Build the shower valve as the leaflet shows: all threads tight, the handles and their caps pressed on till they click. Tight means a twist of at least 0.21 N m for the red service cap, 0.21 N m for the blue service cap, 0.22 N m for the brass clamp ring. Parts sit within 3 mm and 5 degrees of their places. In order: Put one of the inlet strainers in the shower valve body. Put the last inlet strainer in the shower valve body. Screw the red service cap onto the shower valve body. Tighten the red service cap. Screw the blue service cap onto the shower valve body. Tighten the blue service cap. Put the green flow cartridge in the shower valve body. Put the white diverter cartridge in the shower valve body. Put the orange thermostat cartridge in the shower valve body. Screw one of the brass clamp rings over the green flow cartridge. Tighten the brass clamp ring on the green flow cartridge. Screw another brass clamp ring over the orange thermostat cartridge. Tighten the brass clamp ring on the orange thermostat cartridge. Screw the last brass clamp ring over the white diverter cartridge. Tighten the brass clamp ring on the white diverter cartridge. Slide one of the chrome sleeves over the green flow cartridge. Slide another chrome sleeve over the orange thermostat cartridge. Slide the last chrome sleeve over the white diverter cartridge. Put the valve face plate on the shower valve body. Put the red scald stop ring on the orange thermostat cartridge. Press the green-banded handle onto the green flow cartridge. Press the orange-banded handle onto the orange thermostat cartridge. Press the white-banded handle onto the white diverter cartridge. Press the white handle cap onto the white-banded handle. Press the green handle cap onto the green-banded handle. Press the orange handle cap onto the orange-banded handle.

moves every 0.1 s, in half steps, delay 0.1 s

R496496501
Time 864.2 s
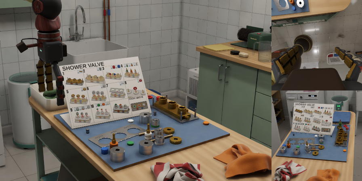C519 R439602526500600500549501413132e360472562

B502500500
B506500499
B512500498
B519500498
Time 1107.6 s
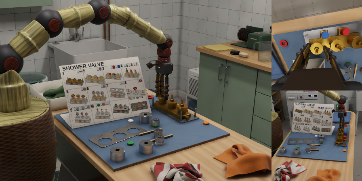C519 R535668723499600499535500406050e458553666

R499496498502616499500
R497496499502616499500
R497496499502614499500
R497496499502614499500
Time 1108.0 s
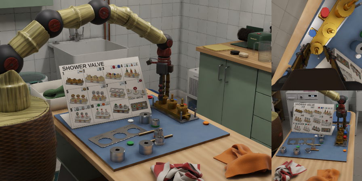C519 R535668723499600499454499411050e458553666

R499496498502616499500
R499496498501616497500
R499496498501614497500
R497496499501614497500
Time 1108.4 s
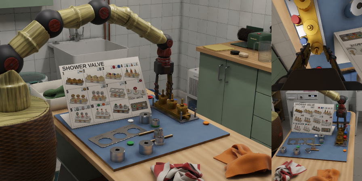C519 R535668723499600499403499475050e458553666

R499496498503614498500
R499496498502608496500
R499496498501570497500
hold
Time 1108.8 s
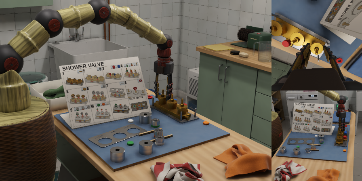C519 R535668722499600500416499553050e458553666

hold
hold
R499496498499502498510
R499496498499506498508
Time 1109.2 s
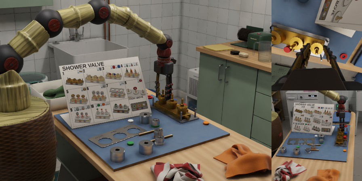C519 R535668723499600500423500563050e458553666

R499496498501506497500
R499496498501498497500
R497496495500460500500
R498494497500420500500
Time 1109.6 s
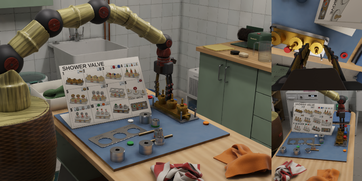C519 R535668723500600500422500563059e457552666

R499496496500398500500
R498496497500394500500
R498496497500394500500
R498496497499394498500
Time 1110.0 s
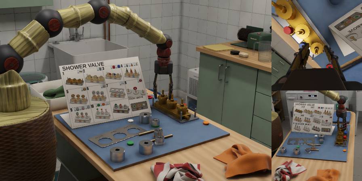C519 R535668723500600500400500495059e457552666

R498496497499396498500
R498496497500396500500
R499496496500394500500
R499496496500394500500
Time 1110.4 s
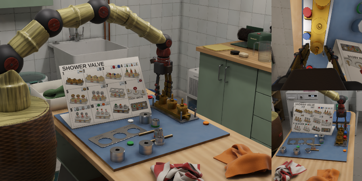C519 R535668723500600500432500427059e457552666

R498496497500394500500
R499496498500396500500
R498496497499396498500
R498496497499394498500
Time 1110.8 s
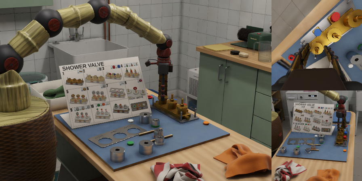C519 R535668723500600501501501400059e457552666

R498496497498394501500
R499496496498394501500
R501496497500396500500
R498496497500396500500
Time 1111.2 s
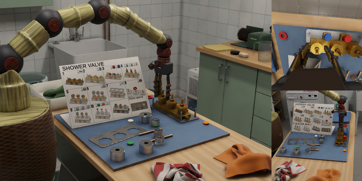C519 R535668723500600500571500430059e457553666

R498496497500394500500
R498496497499394498500
R498496497499394498500
R498496497500394500500
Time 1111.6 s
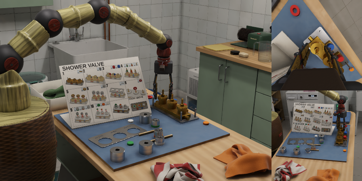C519 R535668723500600500600500499059e457552666

R499496498500396500500
R501496497500402500482
R498496497500434500500
R498496497500470500500
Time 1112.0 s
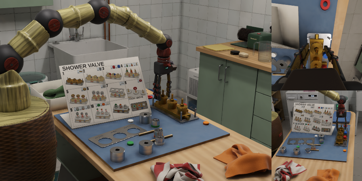C519 R535668723500600500576500565059e457553666

R498496497500490500500
R498496497500502500500
R498496497502538499500
R499496498502578499500
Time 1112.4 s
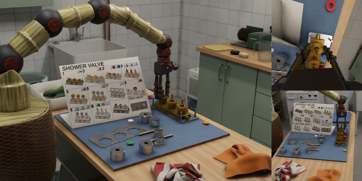C519 R535668723500600500571500570051e457553666

R499496498502600499500
R498496497502604499500
R498496497502604499500
R498496497502604499500
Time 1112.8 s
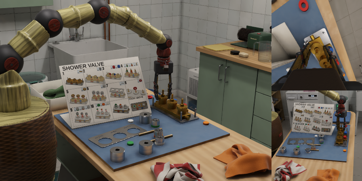C519 R535668723500600500600500504050e457552666

R498496497502604499500
R498496497502604499500
R498496497502604499500
R498496497502604499500
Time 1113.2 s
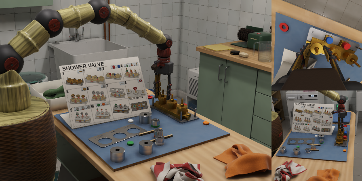C519 R535668723500600500575500434050e457552666

R498496497502604499500
R496496498503604501500
R496496498503602501500
R496496498503602501500
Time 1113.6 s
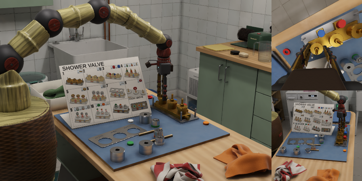C519 R535668723500600500509499400050e457552666

R497496499503604501500
R497496499503604501500
R497496499503604501500
R497496499503604498500
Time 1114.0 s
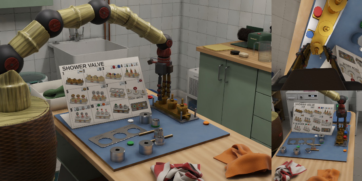C519 R535668722500600499438499421050e457553666

R497496499503604498500
R497496499503602498500
R497496499503590498500
R497496499502576499500
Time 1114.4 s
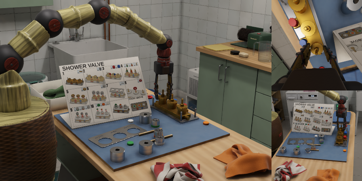C519 R535669722500600499401499484050e457553666

R497496499502552499500
R500496500502532499500
R500496500502524499500
R499496498502522499500
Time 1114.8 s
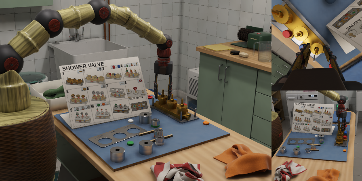C519 R535669722500600499401500517051e458553666

R499496498502516499500
hold
hold
R498496497500502500510
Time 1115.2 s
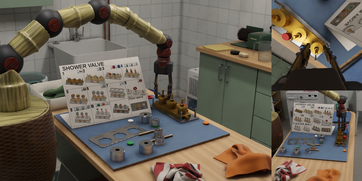C519 R535669723500600500403500525050e457553666

R498496497500502500508
hold
hold
hold
hold
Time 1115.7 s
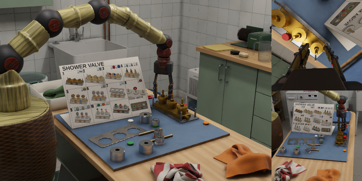C519 R535669723500600500403500526059e457553666

R498492497
R498476497
R501454494502498499515
R508430483502496499500
R514418464500492500500
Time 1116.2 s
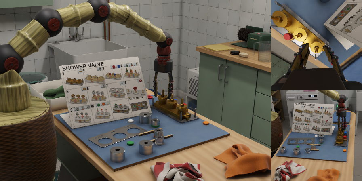C519 R535665723500600500403500526059e457550665

R519424439500488500500
R517440415498486501500
R509458399498484501500
R494470395500484500500
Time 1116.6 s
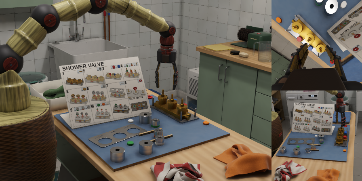C519 R539650711500600500402500518074e456540658

R473480397500484500500
R455486402498484501500
R434494414498484501500
R421504428498484501500
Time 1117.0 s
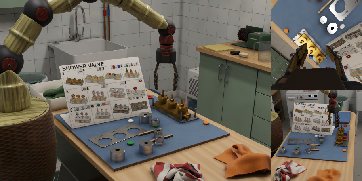C519 R535646690500600501400500506074e451527646

R415522444498484501500
R418544462498484501500
R436568478498486501500
R458578488498488501500
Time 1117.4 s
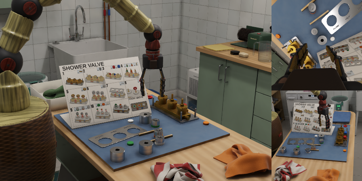C519 R518651678501600501400501494074e442517640

R478568493498490501500
R492548496
R498520497
hold
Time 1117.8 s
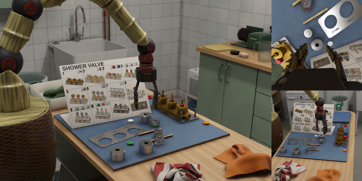C519 R512665677500600500401500487074e444522642

hold
R498496497
hold
hold
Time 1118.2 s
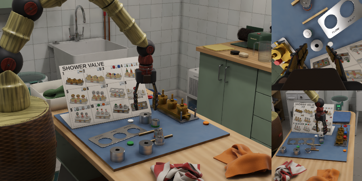C519 R512666677500600500401500487074e444522642

R502498499
R502498499
R501498497
hold
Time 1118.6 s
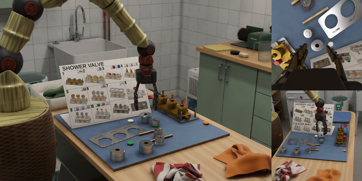C519 R512666677500600500401500487074e444523642

hold
hold
R498512497
R497526495
R497534495
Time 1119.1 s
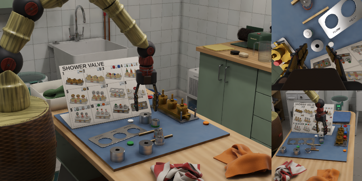C519 R512668677500600500401500487074e445523642

R498530497
R498524497
R498512497
R499502498
